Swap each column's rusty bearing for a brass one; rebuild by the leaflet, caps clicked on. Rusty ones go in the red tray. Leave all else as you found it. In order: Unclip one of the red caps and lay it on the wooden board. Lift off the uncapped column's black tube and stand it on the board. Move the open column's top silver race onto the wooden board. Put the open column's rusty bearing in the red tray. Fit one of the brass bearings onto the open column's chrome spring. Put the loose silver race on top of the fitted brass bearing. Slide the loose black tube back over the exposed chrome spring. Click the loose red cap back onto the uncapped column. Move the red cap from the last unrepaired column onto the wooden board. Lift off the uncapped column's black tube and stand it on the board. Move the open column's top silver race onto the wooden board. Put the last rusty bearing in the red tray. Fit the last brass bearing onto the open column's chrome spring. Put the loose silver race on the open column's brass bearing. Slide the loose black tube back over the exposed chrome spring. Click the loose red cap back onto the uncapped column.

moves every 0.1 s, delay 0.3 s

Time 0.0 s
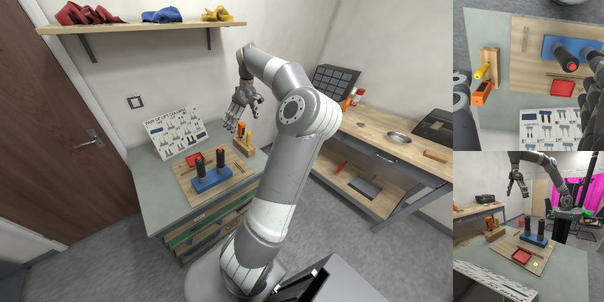C543 R522602417500600500420500440152t500408676i530590678m500590678r470590678e544542321

hold
Ri500503499r500503499
Ri500513494r500513494
Ri500520490r500520490
Ri500527483r500527483
Ri500521485r500521485
Ri500514489r500514489
Ri500507494r500507494
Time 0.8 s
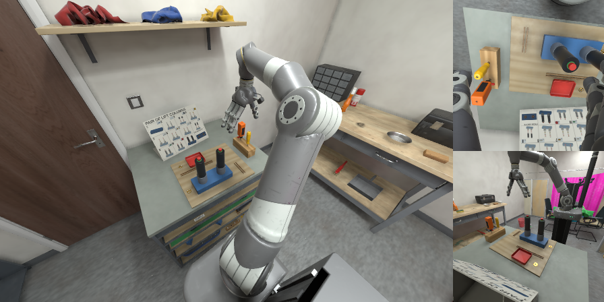C543 R522602417500600500420500440152t500408676i530606671m500590678r470606671e544542321

hold
Rt500501500m500499500
R500499500500501500500t500509500m500491500
R499497500500503500500t500512500m500488500
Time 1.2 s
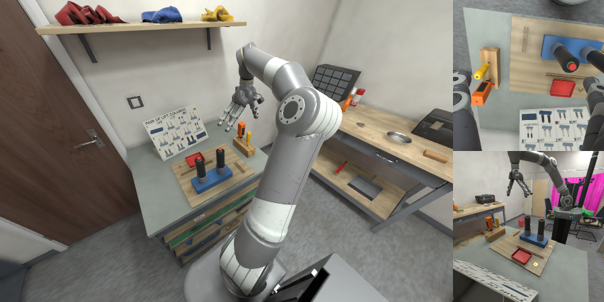C543 R522602417500600500420500440152t500407676i530624657m500590678r470624657e544542321

R498497499500504500500t500511499m500489499
R498498499500504500500t500509499m500490499
R497501499500505500500t500507500m500489500
R495503499500507500500t500507500m500488500
R493504498500508500500t500507500m500488500
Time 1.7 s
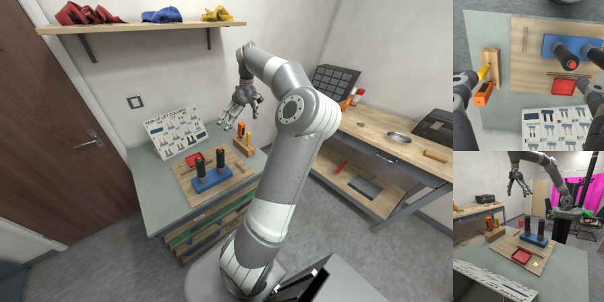C543 R522601417500600500417500444136t500419676i530625657m500578678r470625657e543542321

R493505497500509500500t500507500m500488500
R494506497500510500500t500508500m500488500
R494506498500510500500t500508499m500488500
R493506498500510500500t500509500m500488497
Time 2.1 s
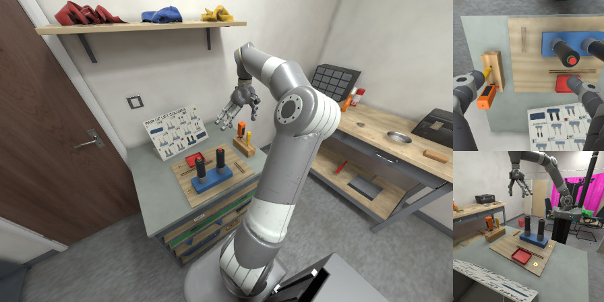C543 R520602417500600500412500452113t500427676i530625657m500564678r470625657e543541321

R494505498500510500500t500509500m500488491
R495505498500510500500t500510500m500487485
R494506498500509500500t500510500m500488486
R494506498500509500500t500510500m500489491
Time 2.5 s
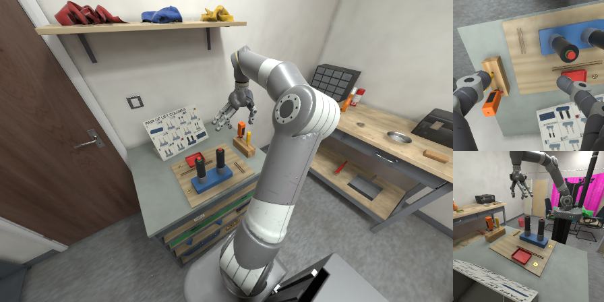C543 R517605416500600500406500467089t500436676i530625657m500549677r470625657e541540320

R494506498500510500500t500510495m500490496
R494506498501510500500t500512489m500494499
R494506498501509501500t500512485m500495500
R494506497500509501500t500513486m500495500e501500499
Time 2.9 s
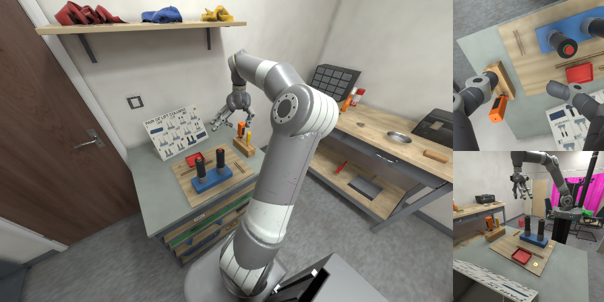C543 R515608415500600500402500481062t500447676i530625657m500532661r470625657e540540320

R494506497500510500500t500510491e501500500
R494506498500510500500t500507496
R494505498500510500500t500505500
R494506498500510500500t500505501
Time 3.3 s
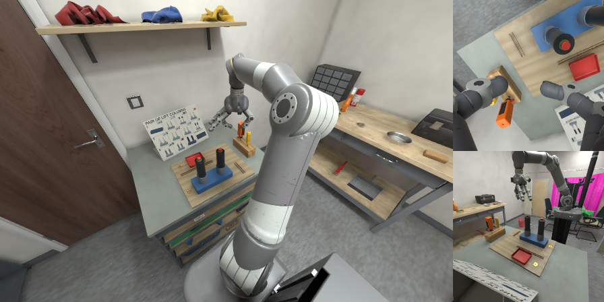C543 R512610414500600500400500496038t500463662i530625657m500524660r470625657e539539319

R494506498500509500500t500503501
R494506498500509500500t500504499i500497502m500495498r500497502
R494505498500510500500t500504500i500500501m500499500r500500501
R494506498500510500500t500503499i500499501m500496499r500499501
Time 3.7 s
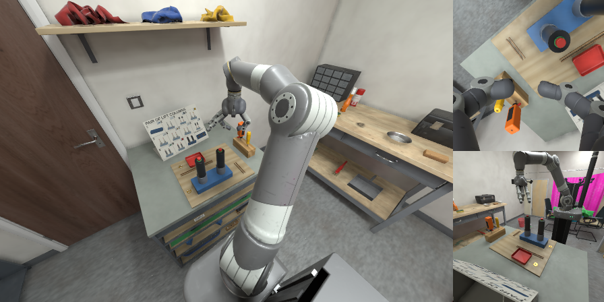C543 R509613413500600500401500513028t500471658i530625657m500522660r470625657e539539319

R494506498500510500500t500506498i500496504m500492497r500496504
R494506498500510500500t500501500i500501499m500502501r500501499
R494506498500509500500
R494506497500509501500t500499501
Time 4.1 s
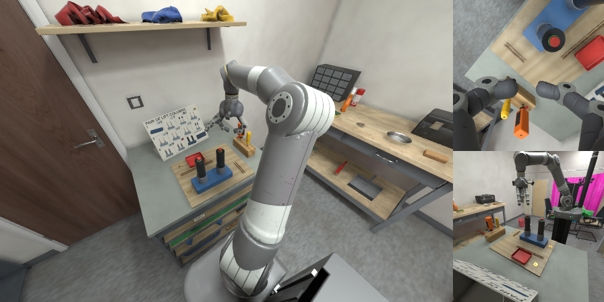C543 R507616412500600500404500528021t500475658i530624658m500519659r470624658e537538319

R494505498501510501500
R494505498501510500500
R493505497500509500500
R493506498500510500500
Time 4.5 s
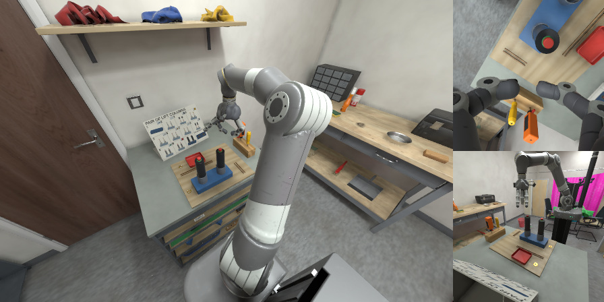C543 R504619411500600500409500542021t500476658i530624657m500520660r470624657e536538319

R494506498500510500500
R494505498500510500500
R493505498500509500500
R493505497500509500500
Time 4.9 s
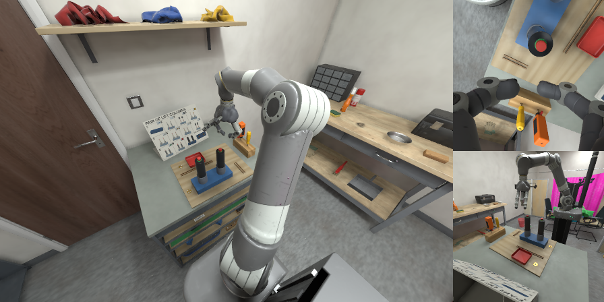C543 R501621410500600500417500556021t500476658i530624657m500521660r470624657e534537318

R494506497500510500500
R494505498500510500500e500501501
R493505498500510500500
R494506498500510500500
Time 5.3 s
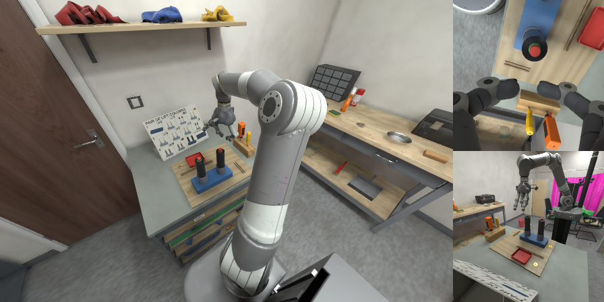C543 R498624409500600500426500567021t500476658i530624657m500521660r470624657e532537318

R493505498500509500500
R493505498500509500500
R493505498500510501500
R493505497500510501500
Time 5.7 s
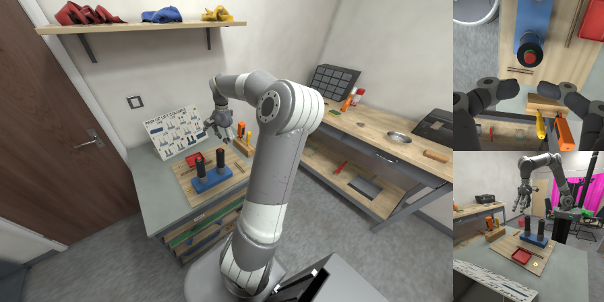C543 R495626408500600500438500578021t500476658i530625657m500521660r470625657e531537319

R494505497501509500500
R496505498501508500500
R497504499500506500500
R499502500500503500500
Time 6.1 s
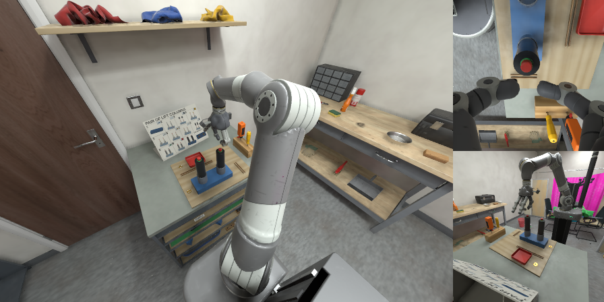C543 R492628407500600499450500587021t500476658i530625657m500521660r470625657e530537319

R499501500500501500500
hold
hold
R501501500
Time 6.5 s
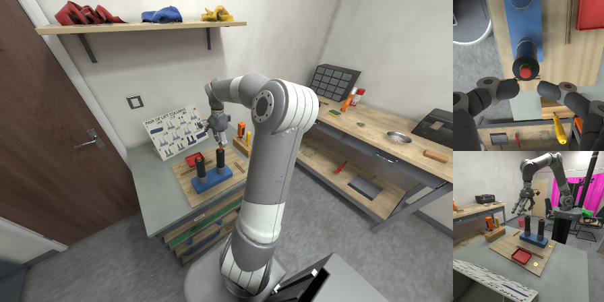C543 R491630407500600500459500591021t500476658i530625657m500521660r470625657e529537319

R502508500
R503516500
R502519500
R502519500
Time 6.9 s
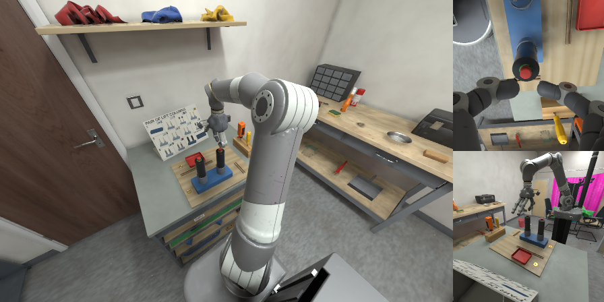C543 R491630407500600500459500591021t500476658i530625657m500521660r470625657e529537319

R501514500
R501509499
R500504499e504501502
R500501500
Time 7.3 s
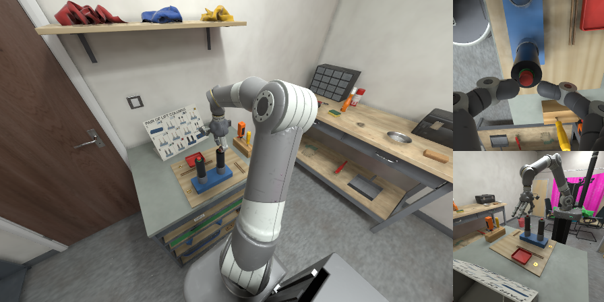C543 R492639407500600500459500591021t500476658i530625657m500521660r470625657e530538322

hold
hold
hold
hold
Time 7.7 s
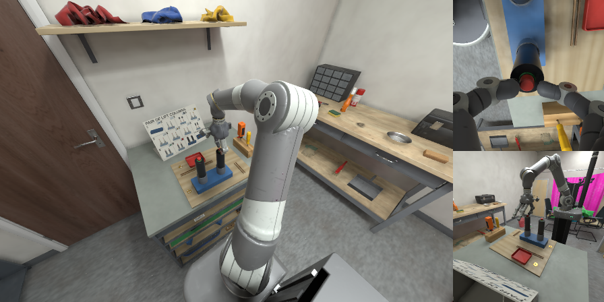C543 R492641407500600500459500591021t500476658i530625657m500521660r470625657e531539322

Rt500506500m500495500
hold
Rt500506500m500495500
Rt500499500m500495500
Rt500498500m500499500
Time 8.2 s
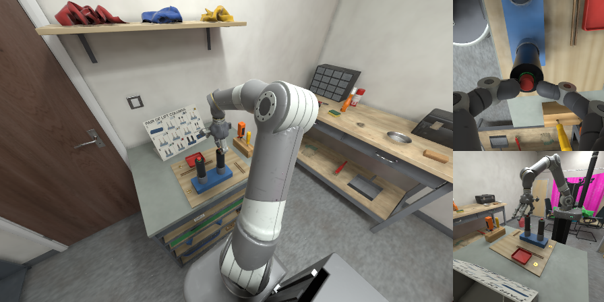C543 R492641407500600500459500591017t500479658i530625657m500519660r470625657e531539322

Rt500504497i500497503m500492495r500497503
Rt500510494i500494505m500485490r500494505
Rt500515492i500493506m500479486r500493506
Ri500492506r500492506
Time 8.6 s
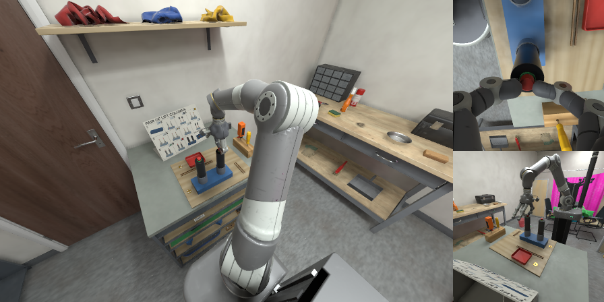C543 R492641407500600500459500591012t500480658i530624657m500515660r470624657e531539322

Rt500516492i500492506m500477486r500492506
R500499500t500515491i500492506r500492506
R500497500i500492505r500492505
R500494500i500492505m500476485r500492505
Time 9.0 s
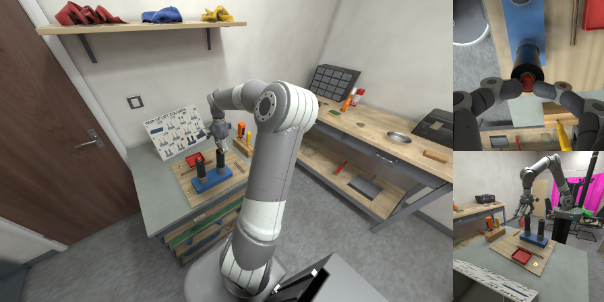C543 R492641407500600500459500591012t500480658i530616664m500515660r470616664e531539322

R500490500i500492505r500492505
R500492500i500492505r500492505
Ri500491504r500491504
hold
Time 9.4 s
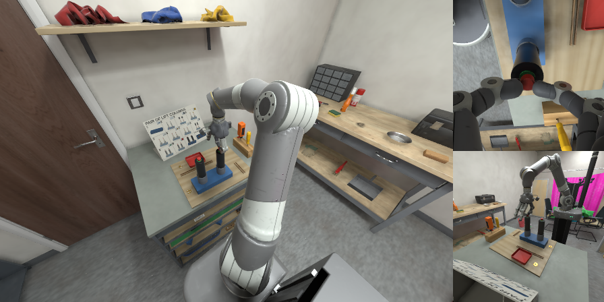C543 R492639407500600500459500591011t500481659i530606670m500515661r470606670e531538322

Ri500495502r500495502
hold
R499498503t500512493i500498501m500481489r500498501
R499494511t500509495i500498501m500486492r500498501
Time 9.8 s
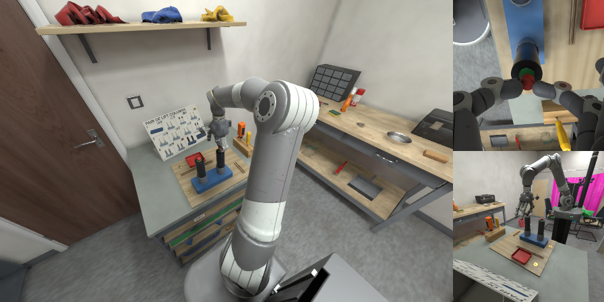C543 R492638407500600500459500591011t500481659i530596675m500515661r470596675e531538321

R499496523t500507496m500489494
R498504535t500506496m500491495
R497515542t500505497m500493496
R497525543501500500500t500504498i500501500m500494497r500501500
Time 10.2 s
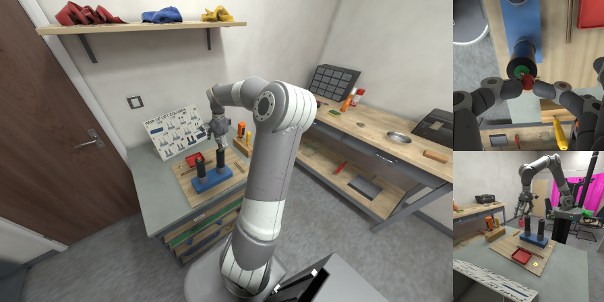C543 R492636410500600500459500591011t500480659i530594676m500515661r470594676e531539323

R497532540502500501500t500503498i500503499m500495497r500503499
R497536537i500505498r500505498e499533533
R498540533502500500500i500507497m500496497r500507497e498533531
R498543529i500508496m500496498r500508496e497532527
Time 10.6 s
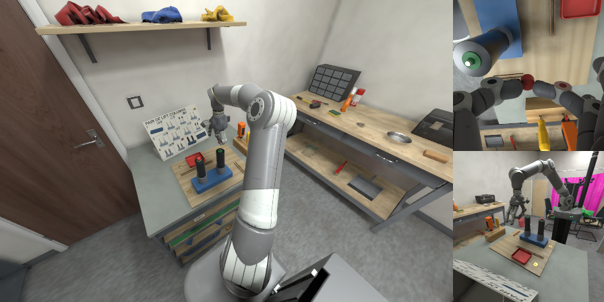C543 R491644428500600500459500591011t500480659i530595676m500515661r470595676e530550338

R498545525t500502499i500508496r500508496
R499548522502500500500i500507496m500497498r500507496
R498549519502500501500i500505496r500505496
R499549517502500501500i500504497r500504497
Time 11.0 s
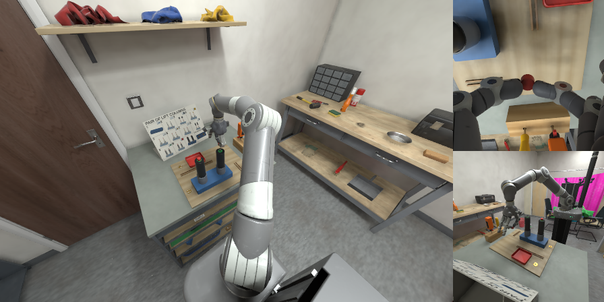C543 R490662442500600500459500591012t500480658i530603673m500516660r470603673e528565353

R499546514i500504498r500504498
R500541510502500500500i500503498r500503498e500525511
R500531505m500497499e503518507
R500520502i500501499r500501499
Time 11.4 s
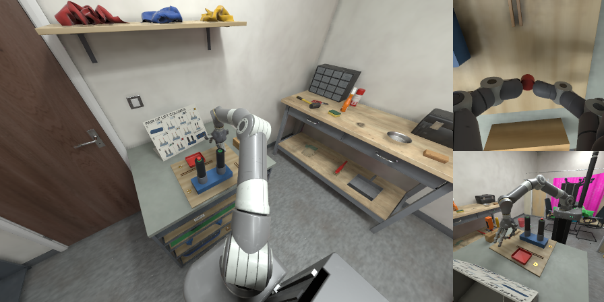C543 R489684450499600501459499591012t500480658i530609669m500516660r470609669e525580362

R500510500
R500504500
hold
R500500500
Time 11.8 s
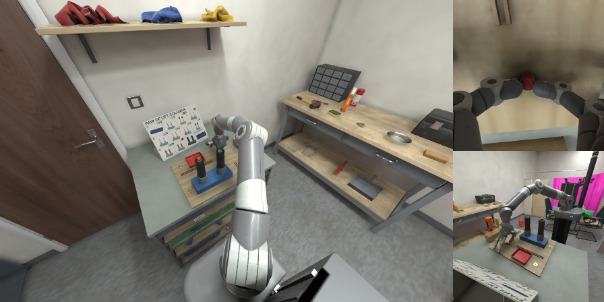C543 R489696452499600502459498591012t500480658i530612667m500516660r470612667e525589366

hold
Rt500501499m500498499
R500498500t500500499m500499500
R500494500t500498500m500502500
R500489500t500497500m500503500
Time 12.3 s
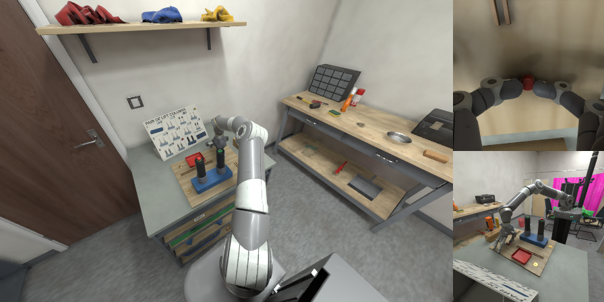C543 R489696453499600503459497591012t500480658i530612667m500516660r470612667e525589367

R501480498t500495500i500502499m500506500r500502499
R503469495t500488501i500507495m500513500r500507495
R507461489t500483504i500509493m500520506r500509493
R511457483t500484506i500508493r500508493
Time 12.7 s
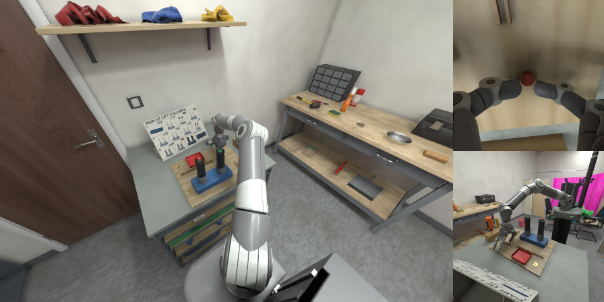C543 R489693452499600503459497591016t500478658i530613667m500518660r470613667e525588366

R514457478499500500500t500490504i500506495r500506495e515466478
R515458476e515467476
R515459474498500500500t500498501m500501500e512468475
R513458473e509469473
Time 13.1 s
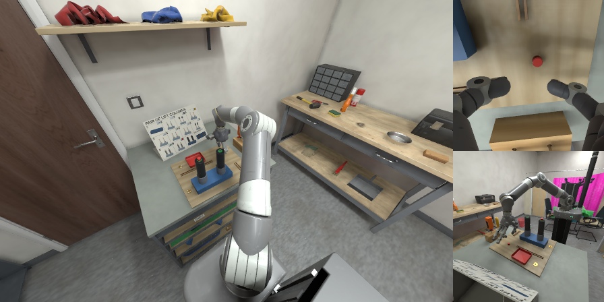C543 R492675447499600503459496591051t500462662i530622659m500537666r470622659e528575360

R510459472498500499500e506470472
R506459471e503471471
R500462468
R494466464i500500499r500500499
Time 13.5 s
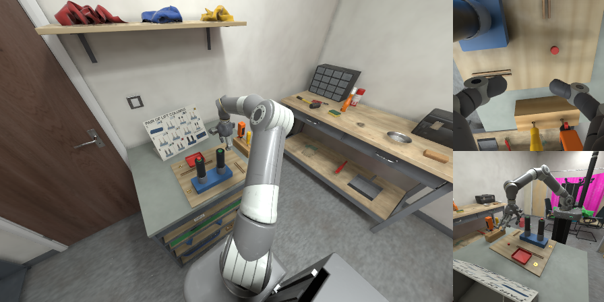C543 R499657435499600503459497591055t500459664i530624657m500538666r470624657e534560347

R490473461498500500500
R485483460i500501499r500501499
R485492466
R489500476498501499500
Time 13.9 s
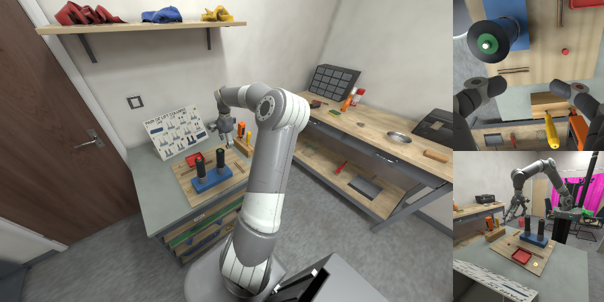C543 R498641420500600502459498591056t500459664i530623658m500538666r470623658e534546333

R494503487
R497502496
hold
hold
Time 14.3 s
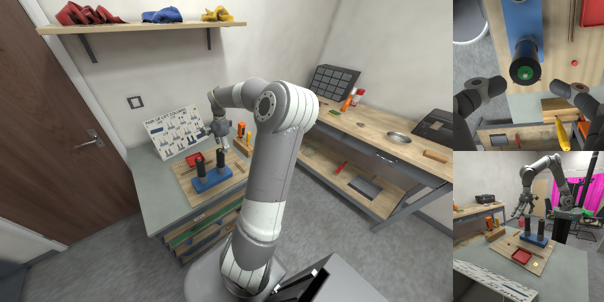C543 R493638407501600501459499591055t500459664i530625657m500538666r470625657e531538322

hold
R500507499
R500515499
R500519500e506505508
R501519500
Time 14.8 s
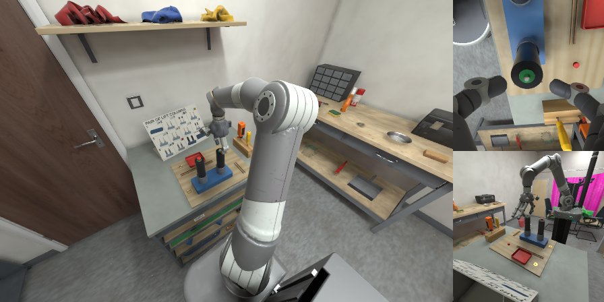C543 R492639407500600500459500591055t500459664i530625657m500538666r470625657e531538321

R501519500
R499517500
R499513500
R501508500
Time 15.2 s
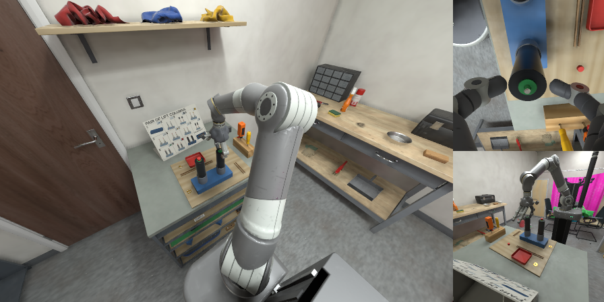C543 R492647406500600500459500591055t500459664i530625657m500538666r470625657e532540324

hold
hold
hold
R500500500t500508494m500492494
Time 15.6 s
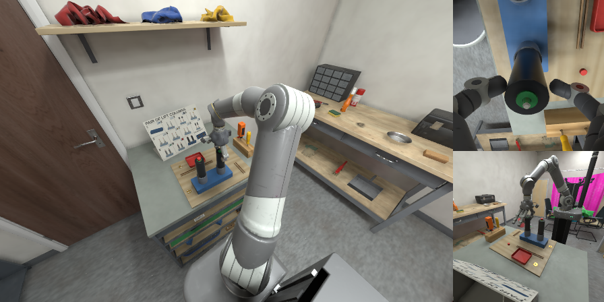C543 R492652407500600500459500591055t500459664i530625657m500538666r470625657e533542327

Rt500512494m500488494
Rm500489495
Rt500499502i500499501m500498500r500499501
Rt500504501i500494505m500488497r500494505
Rt500511498i500493506m500479492r500493506
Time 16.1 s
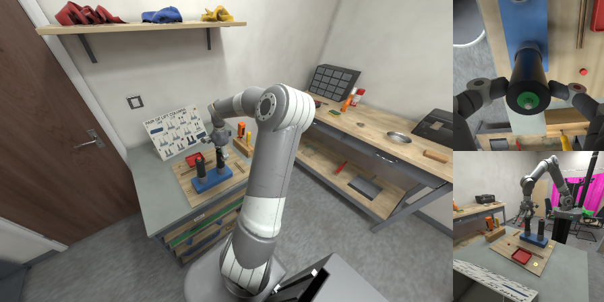C543 R492652407500600500459500591045t500465660i530625657m500533662r470625657e533542327

Rt500515496i500492506m500478491r500492506
Rt500517493i500492506m500476486r500492506
R500496500t500518489i500492506r500492506
R500490500i500492505m500476487r500492505
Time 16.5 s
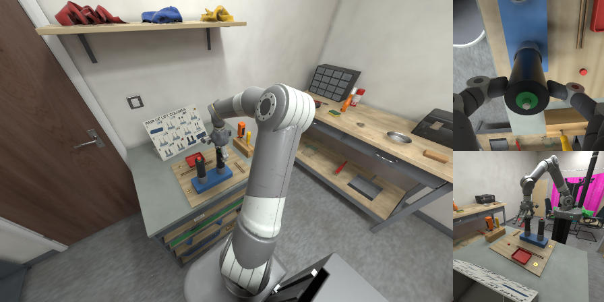C543 R492652407500600500459500591043t500464662i530619662m500531662r470619662e533542327

R500481500i500492505r500492505
R500473499i500492505r500492505
R500465499i500492505r500492505
R500455500t500516492i500492505r500492505e497492486
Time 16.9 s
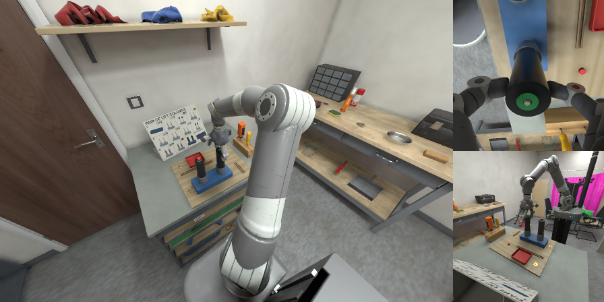C543 R492650407500600500459500591042t500466660i530609669m500531661r470609669e533541326

R500449500
R500449500
R499452499
R499455499
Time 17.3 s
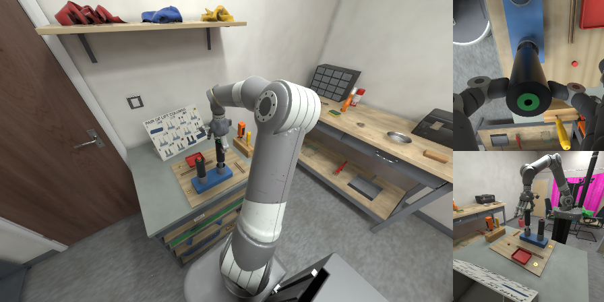C543 R492633407500600501459500591042t500466659i530600674m500531661r470600674e531538320

R501464502
R502477506
R505492514
R509505525500500500500
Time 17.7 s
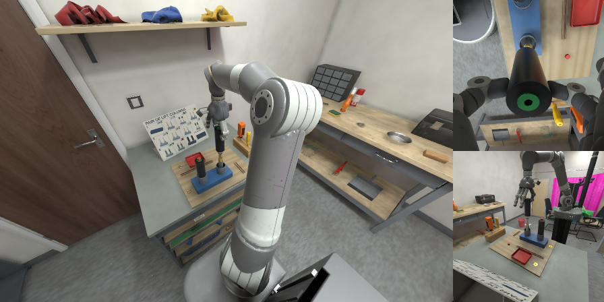C543 R492613407500600501459499591042t500466659i530598676m500531661r470598676e528534314

R511519532e511519531
R511531534
R510539532501500501500
R509543528
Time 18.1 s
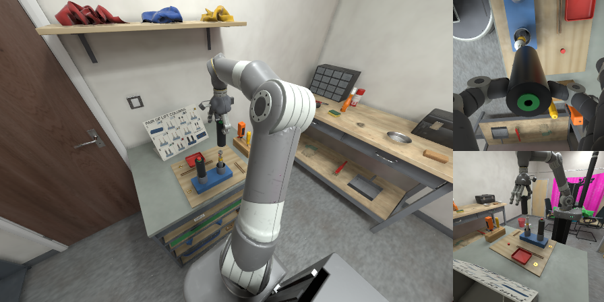C543 R495611415500600500459500591042t500466659i530598676m500531661r470598676e528537320

R508545524
R508545524502500500500
R508545524e509523523
R509544525502500501500
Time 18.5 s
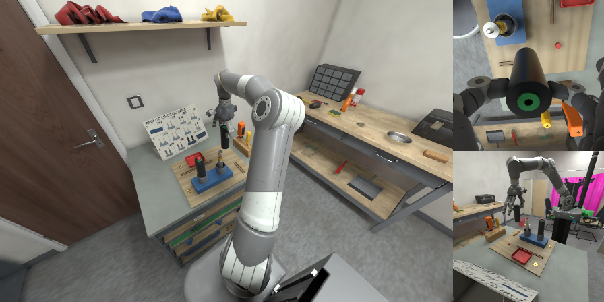C543 R499630428499600500459500591042t500466659i530598676m500531661r470598676e533547334

R509543525502500501500
R508542524
R505535519502500500500
R503525511
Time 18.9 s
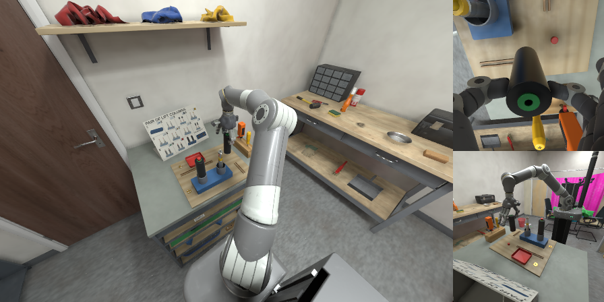C543 R503650439499600501459499591042t500466659i530598676m500531661r470598676e535559346

R502513504
hold
R499498500
hold
